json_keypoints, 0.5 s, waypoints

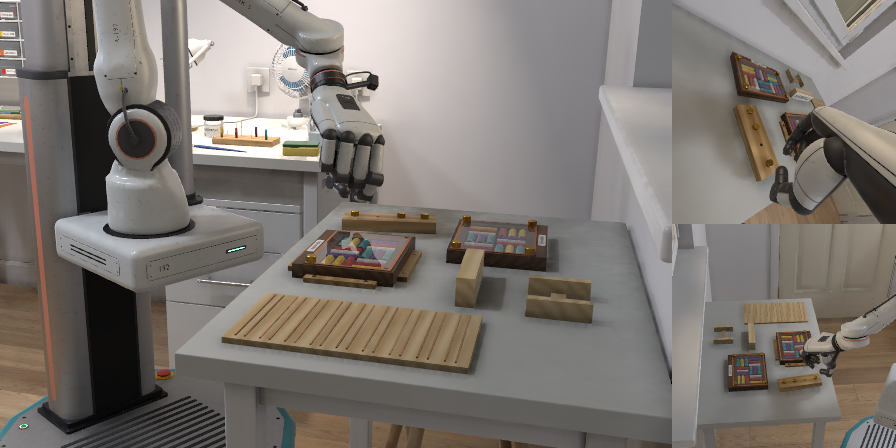R 421 170 48, -2 -14 -99, 96 -27 2, 10, tips 24 44 155, 25 89 156, 9 62 105, -14 57 94, -30 56 84. Base. Camera 1339 -787 377, -68 68 -27, 71 71 1
{"arm": {"points": [423.5, 186.7, 167.1, 406.0, 173.7, 48.1, 435.3, 165.4, 48.6], "thumb": [24.1, 43.6, 154.8], "index": [25.1, 89.2, 156.0], "middle": [9.2, 61.5, 105.4], "ring": [-14.1, 57.3, 93.5], "little": [-30.5, 55.8, 84.4]}, "base": [0.0, 0.0, 0.000]}

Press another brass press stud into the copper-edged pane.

{"arm": {"points": [420.5, 193.1, 156.2, 401.3, 181.3, 37.3, 430.4, 173.2, 37.3], "thumb": [24.1, 43.7, 154.8], "index": [25.0, 89.0, 155.9], "middle": [9.2, 61.7, 105.6], "ring": [-14.1, 57.1, 93.7], "little": [-30.2, 55.8, 84.5]}}
